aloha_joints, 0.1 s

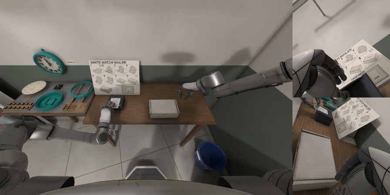R joints 95 69 -136 106 20 7 66, 605 -269 938, 0 0 -100, 55 83 0, 13, tips 16 36 134, 25 64 136, 6 65 136, -11 66 132. L joints 41 56 -106 101 -63 -89 139, 563 249 879, 87 -2 -50, -50 1 -87, 22, tips 16 -33 134, 25 -70 135, 7 -71 135, -11 -70 131. Torso joints 783. Base. Head 0 49. Camera 134 0 1479, 66 0 -75, 0 -100 0
[0.722, 0.980, -1.848, 1.759, -1.096, -1.555, 2.420, 0.21, 0.016, -0.033, 0.134, 0.025, -0.070, 0.135, 0.007, -0.071, 0.135, -0.011, -0.070, 0.131, 1.654, 1.199, -2.380, 1.847, 0.351, 0.125, 1.158, 0.12, 0.016, 0.036, 0.134, 0.025, 0.064, 0.136, 0.006, 0.065, 0.136, -0.011, 0.066, 0.132, 0.783, 0.000, 0.000, 0.000, 0.000, 0.850]

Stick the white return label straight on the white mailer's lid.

[0.722, 0.980, -1.848, 1.759, -1.096, -1.555, 2.419, 0.20, 0.016, -0.034, 0.134, 0.025, -0.068, 0.135, 0.007, -0.068, 0.135, -0.011, -0.066, 0.131, 1.654, 1.199, -2.380, 1.847, 0.351, 0.125, 1.158, 0.12, 0.015, 0.036, 0.134, 0.025, 0.065, 0.135, 0.006, 0.065, 0.136, -0.011, 0.066, 0.132, 0.783, 0.000, 0.000, 0.000, 0.000, 0.850]
